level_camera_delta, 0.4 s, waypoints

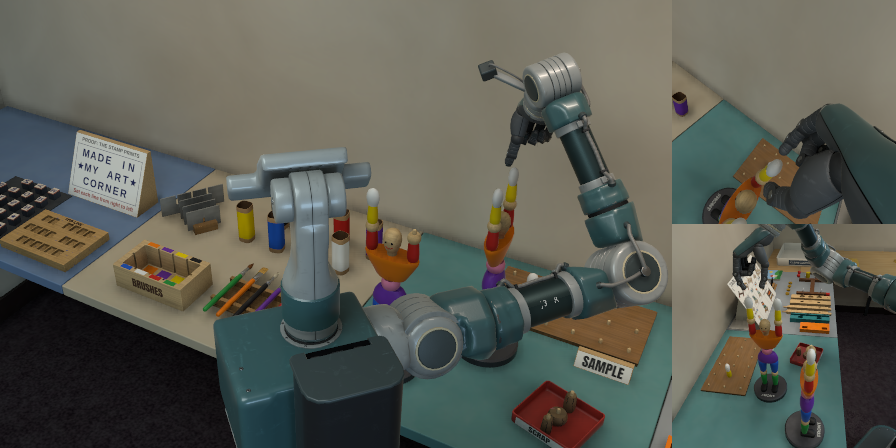R 314 738 1299, -21 98 3, 32 4 95, 20, tips 15 22 124, 16 71 125, 6 43 74, -10 40 66, -22 40 60. Base. Camera 1187, 0 57 82, 100 1 0

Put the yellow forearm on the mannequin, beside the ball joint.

R568567515504492510485t500508499i500492499m500500497r500501499l500499499 B500500500
